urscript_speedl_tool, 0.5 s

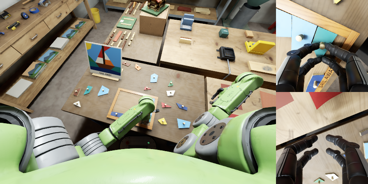R 538 676 283, 0 100 0, -58 0 -81, 17, tips 18 -17 146, 18 17 147, -18 17 146, -18 -17 146. L 41 752 191, 0 100 0, 10 0 -99, 8, tips 18 12 146, 18 -12 146, -18 -7 144, -18 7 144. Base. Head 0 62. Camera 787, 0 88 47, 100 0 0

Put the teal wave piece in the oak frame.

speedl(in_tool([0.000, 0.000, 0.000, 0.00, 0.00, 0.00]), a=5) # right
rq_move(220) # right
set_thumb([0.000, 0.000, 0.000]) # right
set_index([0.000, 0.000, 0.000]) # right
set_middle([0.000, 0.000, 0.000]) # right
set_ring([0.000, 0.000, 0.000]) # right
speedl(in_tool([0.004, -0.003, 0.002, 0.00, 0.00, 0.00]), a=5) # left
rq_move(255) # left
set_thumb([0.000, 0.003, 0.002]) # left
set_index([0.000, -0.006, 0.004]) # left
set_middle([0.000, 0.000, 0.000]) # left
set_ring([0.000, 0.000, 0.000]) # left
set_base([0.000, 0.000, 0.000])
set_head([0.00, 0.00])
